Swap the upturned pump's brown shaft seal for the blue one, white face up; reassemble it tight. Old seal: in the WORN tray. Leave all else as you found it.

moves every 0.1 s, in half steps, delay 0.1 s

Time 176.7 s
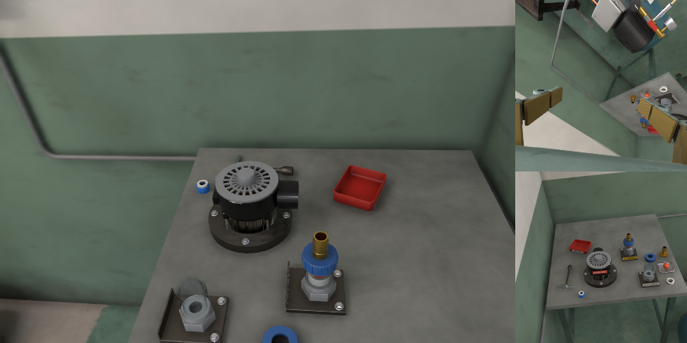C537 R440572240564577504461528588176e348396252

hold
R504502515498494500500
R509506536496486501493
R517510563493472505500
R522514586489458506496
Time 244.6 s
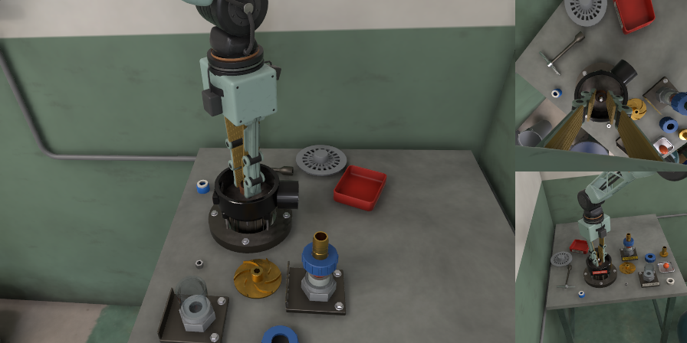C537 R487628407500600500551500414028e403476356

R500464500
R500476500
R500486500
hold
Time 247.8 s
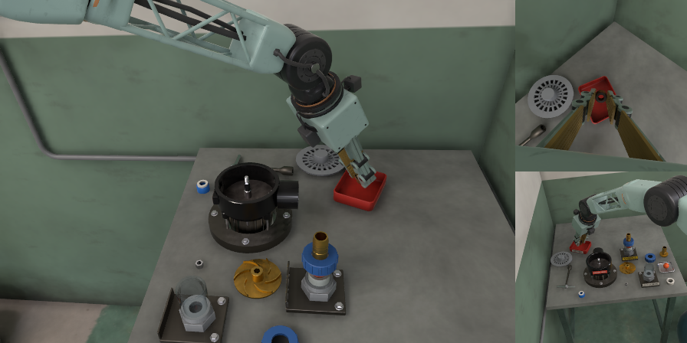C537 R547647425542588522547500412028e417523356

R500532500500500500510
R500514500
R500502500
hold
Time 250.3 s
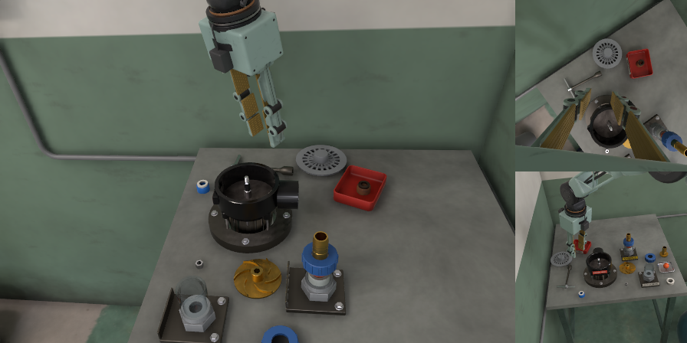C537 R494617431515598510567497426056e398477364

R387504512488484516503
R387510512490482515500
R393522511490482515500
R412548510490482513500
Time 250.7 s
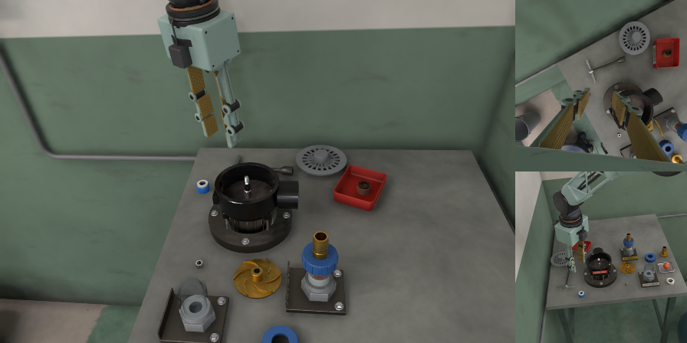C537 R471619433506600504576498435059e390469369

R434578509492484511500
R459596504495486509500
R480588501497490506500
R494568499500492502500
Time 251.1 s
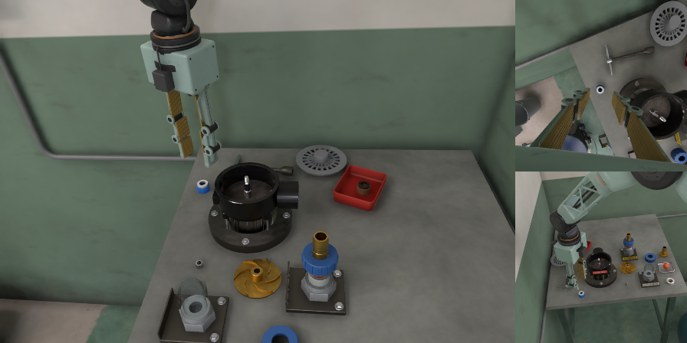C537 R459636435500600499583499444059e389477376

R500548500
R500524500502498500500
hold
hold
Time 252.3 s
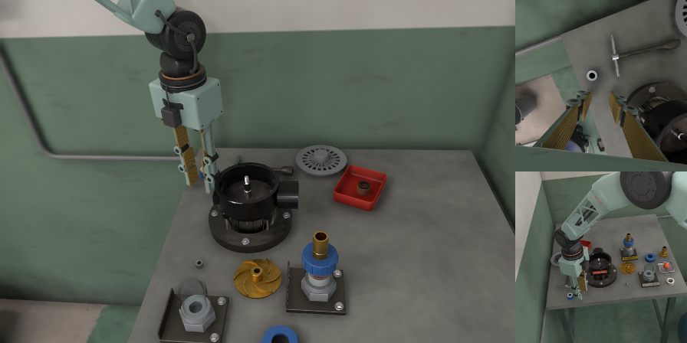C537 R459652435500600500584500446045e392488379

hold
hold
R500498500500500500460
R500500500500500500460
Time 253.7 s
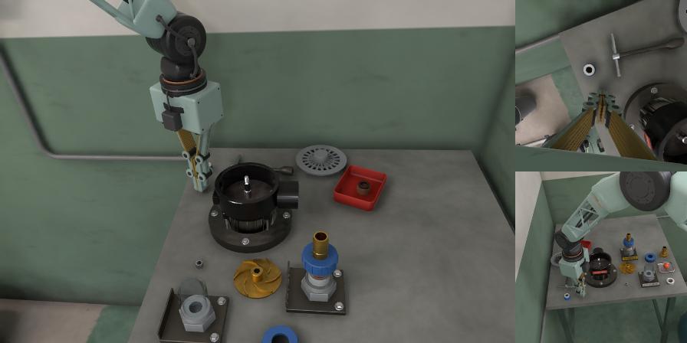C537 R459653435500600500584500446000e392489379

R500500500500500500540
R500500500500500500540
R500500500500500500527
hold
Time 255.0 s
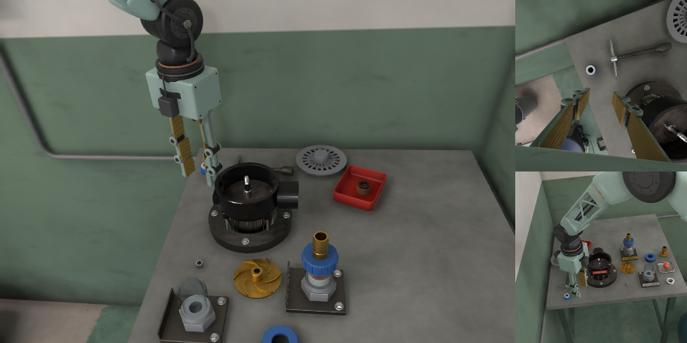C537 R459644435500600500584500446060e391483377

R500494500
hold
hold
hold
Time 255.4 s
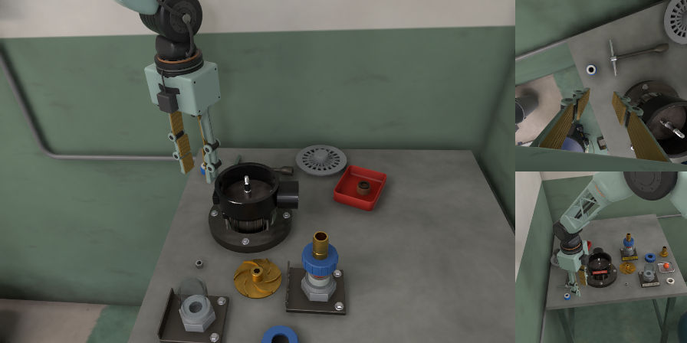C537 R459643435500600500584500446060e390481377

R501498520500498500500
R502500543500496500500
R501502565500494500500
R502502573500494500500
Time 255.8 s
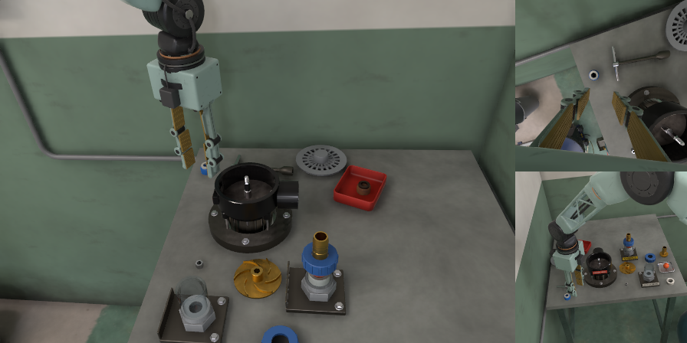C537 R459643442499600500585500448060e389486381

R500498567
R501502547500496498500
R501502522
R501500508
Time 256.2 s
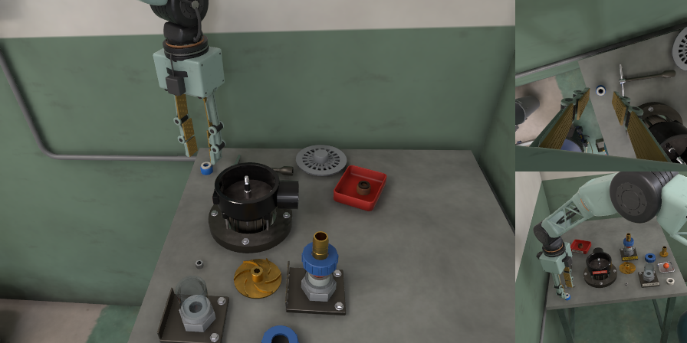C537 R459642452500600499587500450060e388492385

hold
R500500500
hold
hold
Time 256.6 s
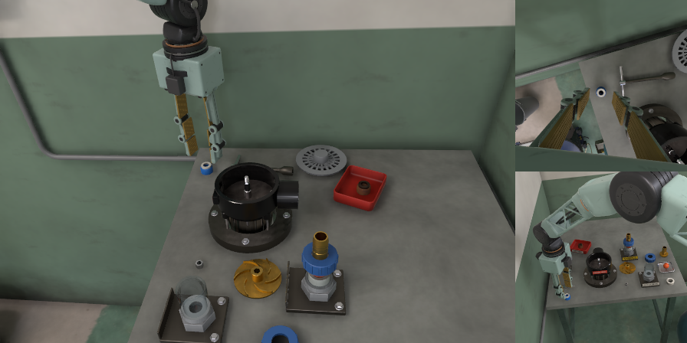C537 R459642452500600500587500450060e388492386

R500514500500500500487
R500530498500500500484
R500542498
R500536500
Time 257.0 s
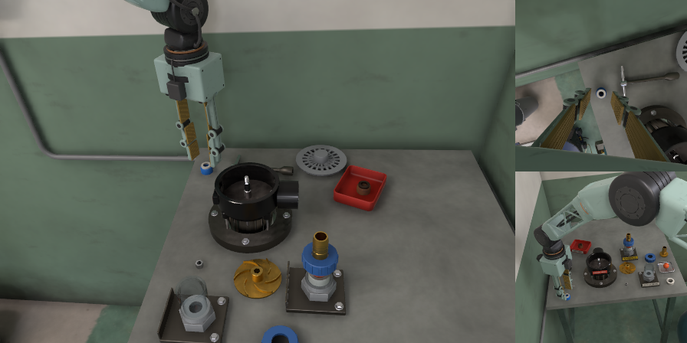C537 R459648452500600500587500450044e388496386

R500530500
R500528500
R500516500
hold
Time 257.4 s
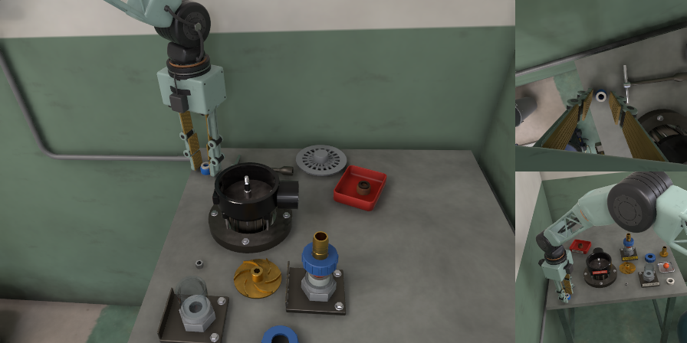C537 R459653452500600500587500450044e389499387

hold
R500500500500500500460
R500502500500500500460
R500500500500500500460
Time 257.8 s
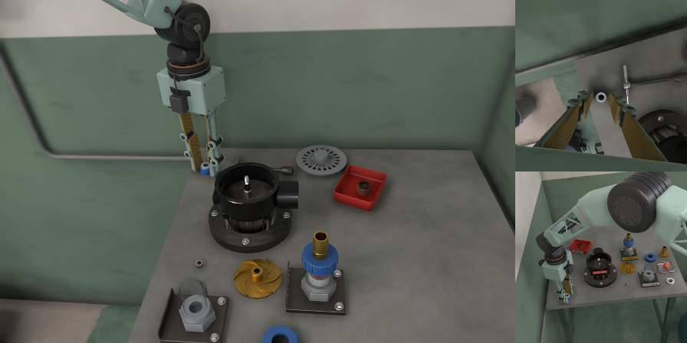C537 R459653452500600500587500450030e389500387

R500500500500500500471
hold
R500500500
hold
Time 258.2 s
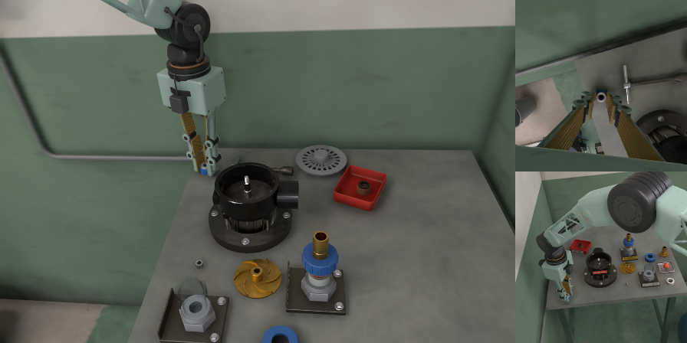C537 R459653452500600500587500450027e389500387

hold
R500480500
R500456500
R500428500
R500416498
R503402496
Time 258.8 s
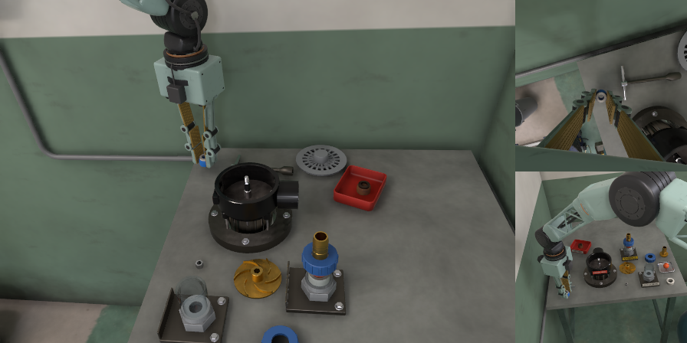C537 R459645452501600500587500450027e388493386

R506396489500502502500
R519406468500504502500
R534424446497508504500
R545450426497510504500
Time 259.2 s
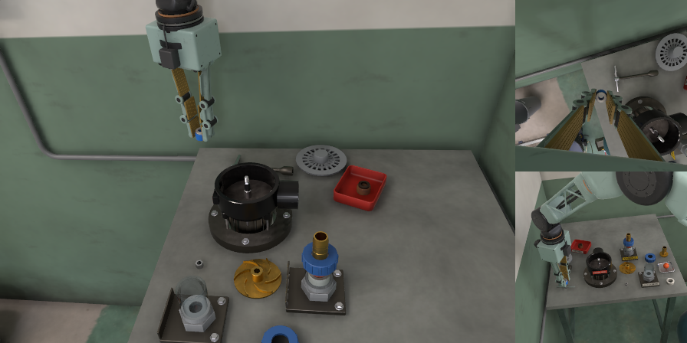C537 R461625449501600501586499449027e385479381

R553474415500512502500
R556490409500512500500
R556496407498512500500
R556500407498512500500
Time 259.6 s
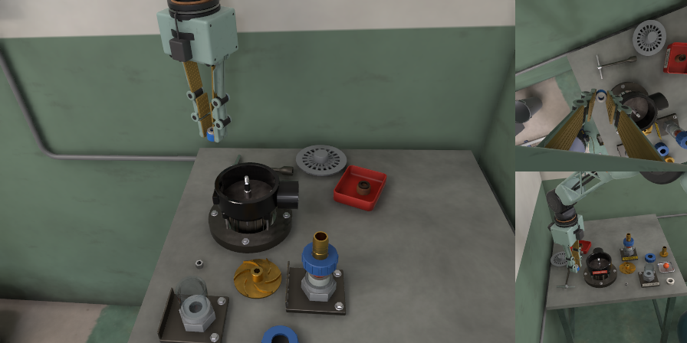C537 R473617430500600501581501442027e393472367

R556502409498512500500
R550504416498510500500
R545508428498510500500
R532514448
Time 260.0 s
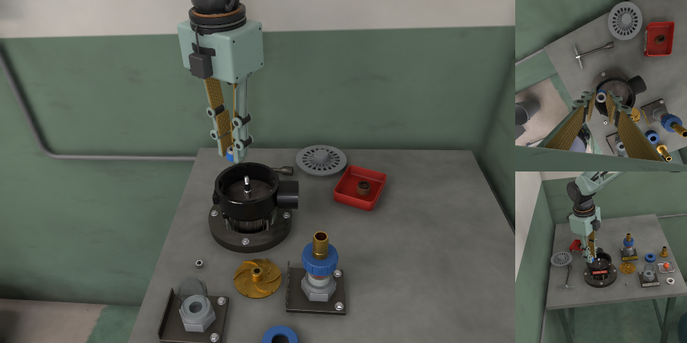C537 R483618412499600501576501436027e400472357

R519518468498504498500
R508516487
hold
hold
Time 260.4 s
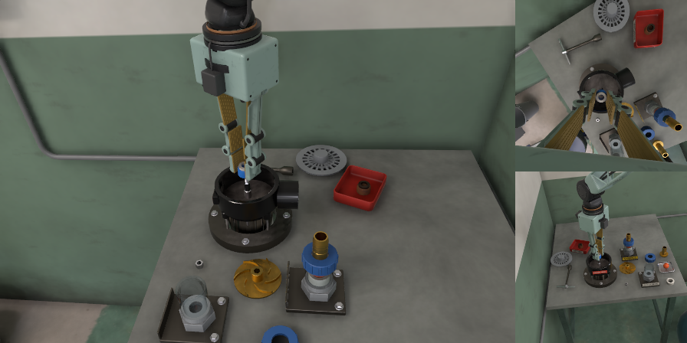C537 R487621406500600500575500433027e402473355

hold
R500504500
R500508500
R500516500
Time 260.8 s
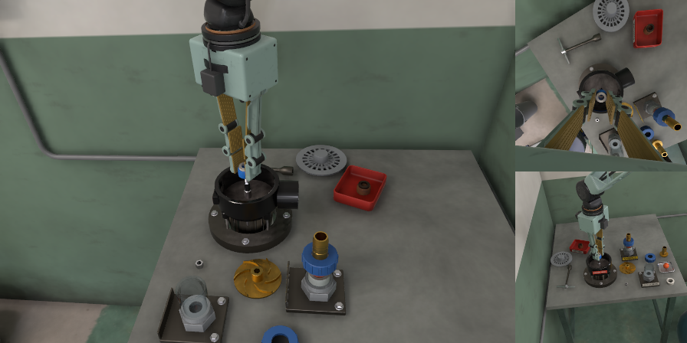C537 R487621407500600500575500433027e402473356

R500522500
R500524500
R500524500
R500524500
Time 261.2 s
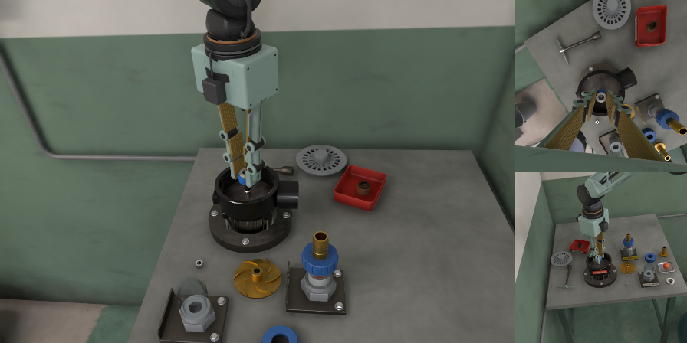C537 R487626407500600500575500433027e403476356

R500526500
R500526500
R500524500
R500522500
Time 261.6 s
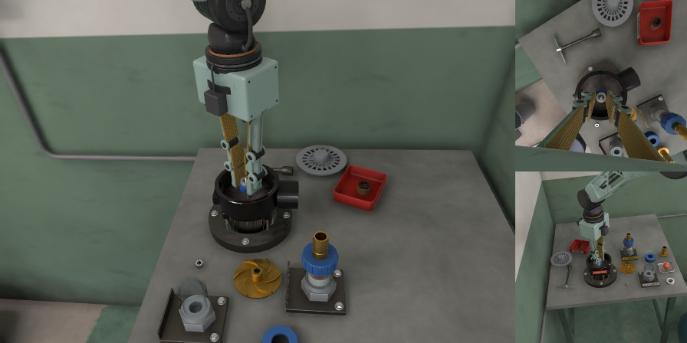C537 R487631407500600500575500433027e404480357

R500520500
R500522500
R500526500
R498528500
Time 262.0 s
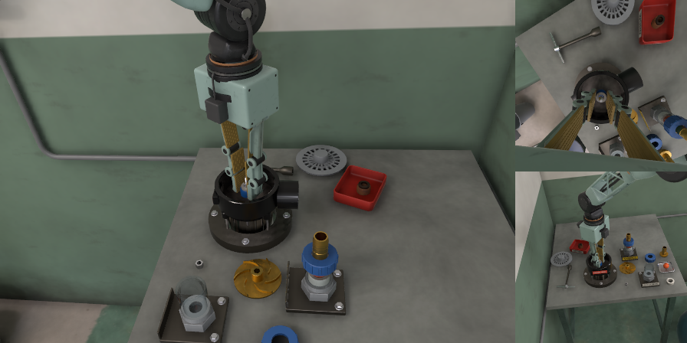C537 R487634407500600500575500433027e404481357

R498528500
R498524500
hold
hold
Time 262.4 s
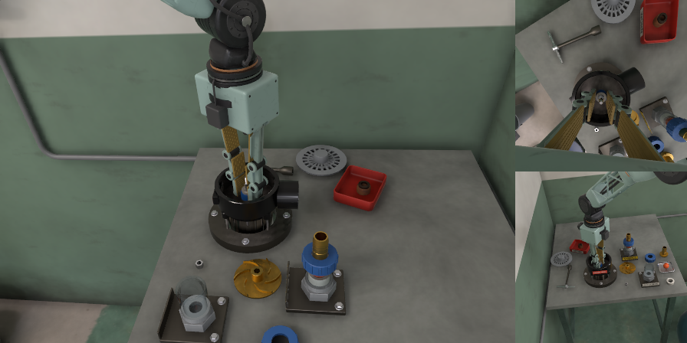C537 R487636407500600500575500434027e405482358

R498524500
R498528500
hold
R498530500
hold
hold
R498534500
R498538500
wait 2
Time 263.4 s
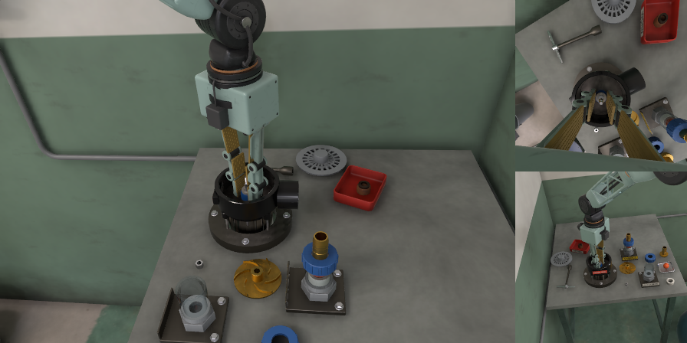C537 R487636407501600500575500434027e405483358

hold
R498522500
R498510500
R498504500
R498498500
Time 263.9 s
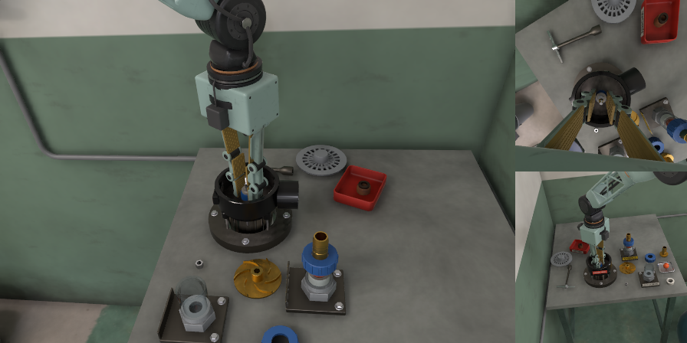C537 R487636407501600500575500434027e405482358

hold
R498496500
hold
hold
R500500500500500500500
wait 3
R500500500500500500513
hold
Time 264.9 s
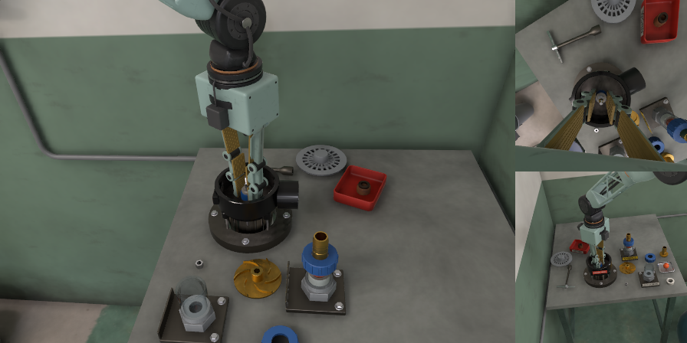C537 R487636407501600500575500434027e405482358

hold
hold
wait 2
R498480500
R498456500500500502500
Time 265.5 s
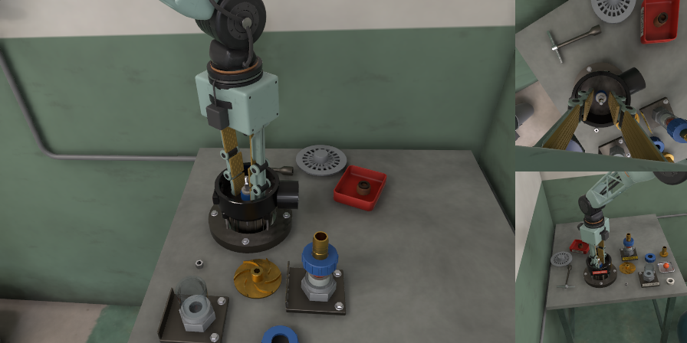C537 R487636407501600500575500434040e405482358

R498428498
R501420490500494502504
R504434460500480500500
R507456426500468500509
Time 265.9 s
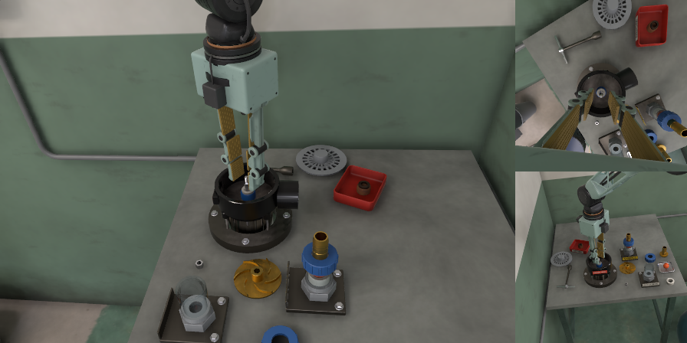C537 R487622405500600500577500436040e402471354

R508480402500464502500
R511492396500466502505
R511508398498466502500
R510522404498464502500
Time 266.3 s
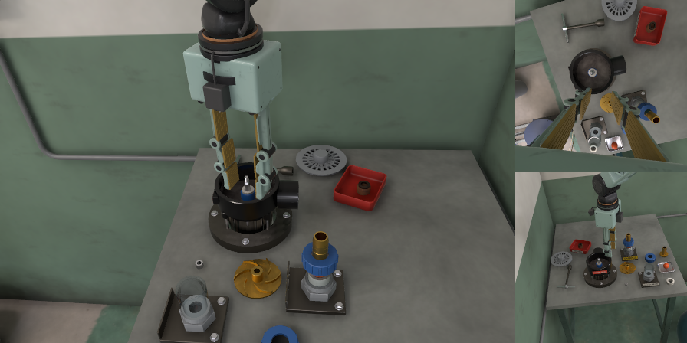C537 R489618386501600501590500457054e404463342

R507550422498460502500
R505574440498456500500
R503588464498460500500
R502580484498466500500
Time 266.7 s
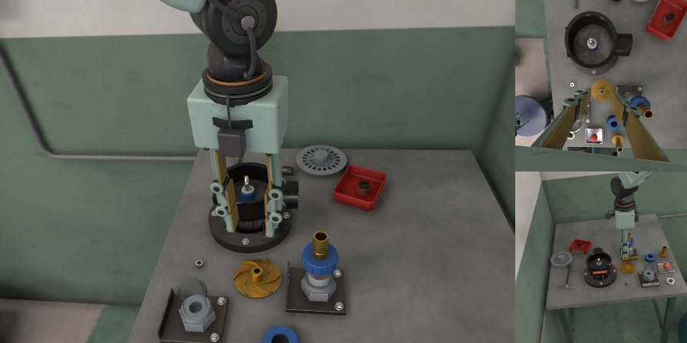C537 R490627372500600501598501482054e408466336

R501560496498474500500
R500542500498482498500
R500520500
hold
